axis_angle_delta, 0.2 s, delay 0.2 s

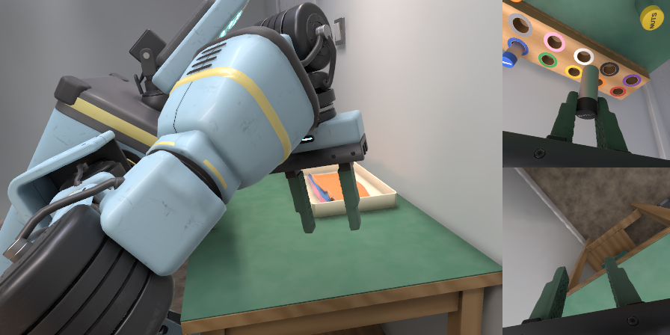R 398 -407 986, 14 -7 -99, -87 47 -16, 45. L 615 475 948, 45 13 -88, -27 96 0, 22. Base. Camera 281 -805 1178, 7 96 -27, 99 -10 -11

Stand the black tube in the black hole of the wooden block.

right position: 0.0 0.0 0.0
left position: 2.6 5.1 -1.9; rotation: 0.06 -0.06 1.00 9.1; gripper: 1.8
base: 0.0 0.0 0.0
